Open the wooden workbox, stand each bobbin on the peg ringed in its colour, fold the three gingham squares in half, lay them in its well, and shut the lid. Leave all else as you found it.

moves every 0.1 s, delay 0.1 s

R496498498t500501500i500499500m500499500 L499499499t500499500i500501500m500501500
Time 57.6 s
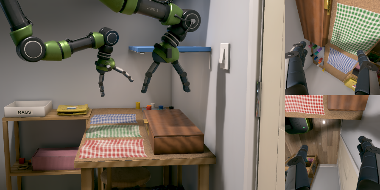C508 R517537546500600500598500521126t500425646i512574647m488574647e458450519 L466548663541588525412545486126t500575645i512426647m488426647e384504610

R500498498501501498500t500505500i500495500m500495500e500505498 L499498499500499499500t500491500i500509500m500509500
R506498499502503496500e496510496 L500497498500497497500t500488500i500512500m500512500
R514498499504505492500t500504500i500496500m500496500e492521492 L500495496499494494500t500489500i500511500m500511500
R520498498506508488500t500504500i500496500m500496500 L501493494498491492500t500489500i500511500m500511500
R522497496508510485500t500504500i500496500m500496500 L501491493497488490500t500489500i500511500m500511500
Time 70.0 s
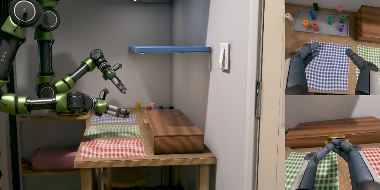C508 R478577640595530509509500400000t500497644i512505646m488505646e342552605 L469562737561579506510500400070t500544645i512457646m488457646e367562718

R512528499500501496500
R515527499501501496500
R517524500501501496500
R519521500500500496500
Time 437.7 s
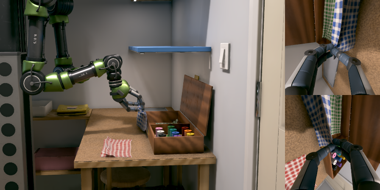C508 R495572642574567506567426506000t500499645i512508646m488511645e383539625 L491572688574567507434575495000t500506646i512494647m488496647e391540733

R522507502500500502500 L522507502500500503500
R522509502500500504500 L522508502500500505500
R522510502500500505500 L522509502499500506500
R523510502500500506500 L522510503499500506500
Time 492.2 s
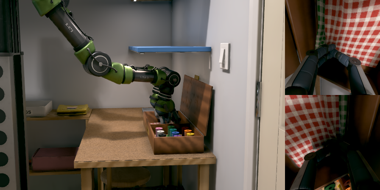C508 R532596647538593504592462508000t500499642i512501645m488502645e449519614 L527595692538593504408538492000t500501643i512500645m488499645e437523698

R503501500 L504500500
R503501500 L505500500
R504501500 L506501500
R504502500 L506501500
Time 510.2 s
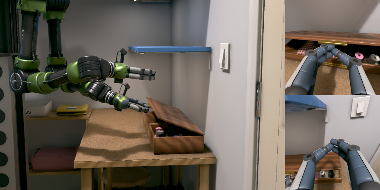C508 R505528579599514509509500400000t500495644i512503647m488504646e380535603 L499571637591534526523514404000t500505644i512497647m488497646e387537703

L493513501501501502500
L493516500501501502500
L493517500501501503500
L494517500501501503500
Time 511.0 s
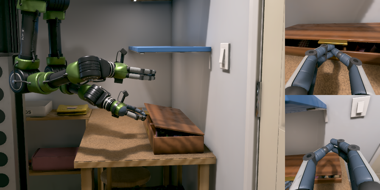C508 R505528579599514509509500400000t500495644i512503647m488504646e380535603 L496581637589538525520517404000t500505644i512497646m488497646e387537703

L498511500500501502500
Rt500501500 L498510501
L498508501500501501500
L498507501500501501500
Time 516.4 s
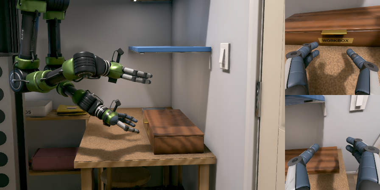C508 R499531577596526509509499400076t500453646i512546647m488546647e380535606 L485589637588542522515520403077t500548646i512453648m488454647e384537707

R486512492500500510500 L479474506501504504500i500499499
R486513492499500510500 L480472507501504504500
R487512491499500510500 L481471507501504504500
R487512492499500509500 L482471507501504503500
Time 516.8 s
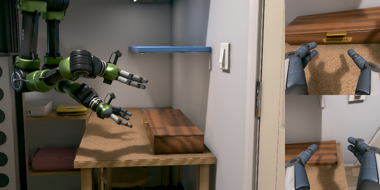C508 R495535575593535508509500400079t500451646i512547647m488548647e380535607 L480582638587546519510521403079t500549645i512452647m488452647e380537712

R487512492499500509500 L483471507500503503500
R487512492499501508500 L484471506500502502500
R486512492499501508500 L486471505
R486512492499500507500 L486471506500502501500
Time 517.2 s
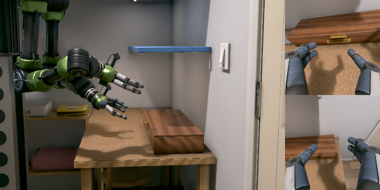C508 R491539572590543508509499400079t500451646i512547647m488548647e381535607 L474574640586548516507521403079t500549645i512452647m488452647e376535718

R486513492500500507500 L487470505500502501500
R487513493500500507500 L488470505500502502500
R489511494500500507500 L490474504
R491508495 L492479504
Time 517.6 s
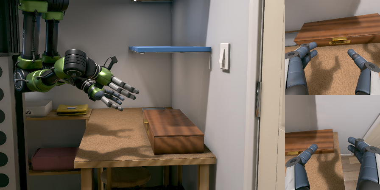C508 R487543570586550507509500400079t500451646i512547647m488548647e382535608 L471565641586550515504522402079t500549645i512452647m488452647e374534722

R494505496499500504500 L495486503
hold
hold
R499500500500500500500
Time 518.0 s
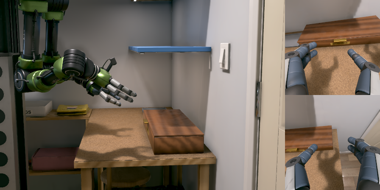C508 R486545568584553507509499400079t500451646i512547647m488548647e383535608 L469560642585550514504522402079t500549645i512452647m488452647e373534723

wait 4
L500500500
hold
R500500500 L500500499
hold
hold
hold
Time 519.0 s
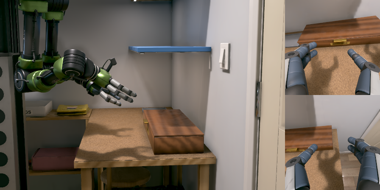C508 R486545568584553507509500400079t500451646i512547647m488548647e383535608 L469560642585550515504522402079t500549645i512452647m488452647e374534723

hold
hold
hold
hold
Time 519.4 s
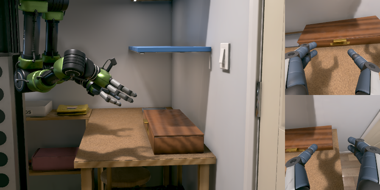C508 R486545568584553507509500400079t500451646i512547647m488548647e383535608 L469560642585550514504522402079t500549645i512452647m488452647e374534723

hold
hold
hold
hold
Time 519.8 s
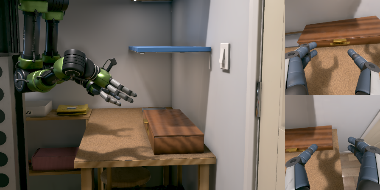C508 R486545568584553507509500400079t500451646i512547647m488548647e383535608 L469560642585550514504522402079t500549645i512452647m488452647e374534723

done
